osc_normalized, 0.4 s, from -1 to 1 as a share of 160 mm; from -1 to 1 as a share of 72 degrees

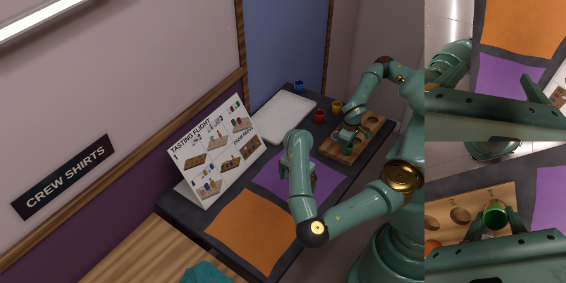R 368 -51 55, 1 0 -100, -1 100 0, 45. L 377 329 188, -1 0 -100, 100 -1 -1, 110. Base. Camera -80 1088 1276, 54 -48 -69, -74 -66 -12

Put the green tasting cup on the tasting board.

[0.002, 0.001, -0.028, 0.006, 0.001, 0.000, -0.17, 0.000, 0.000, 0.000, 0.000, 0.000, 0.000, -1.00, 0.000, 0.000, 0.000]
